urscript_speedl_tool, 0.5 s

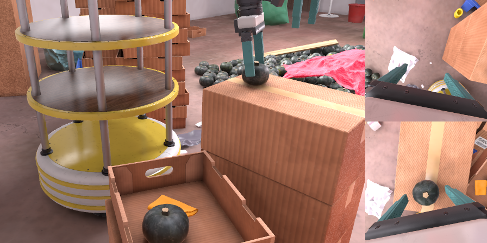R 207 277 988, 16 99 -7, -40 0 -92, 110. L 421 198 1268, 0 100 0, -69 0 -73, 110. Camera 898, 0 41 91, 100 0 0

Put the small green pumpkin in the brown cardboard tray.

speedl(in_tool([-0.001, 0.000, 0.050, 0.00, 0.00, 0.00]), a=5) # right
rq_move(0) # right
speedl(in_tool([0.000, 0.000, 0.000, 0.00, 0.00, 0.00]), a=5) # left
rq_move(0) # left
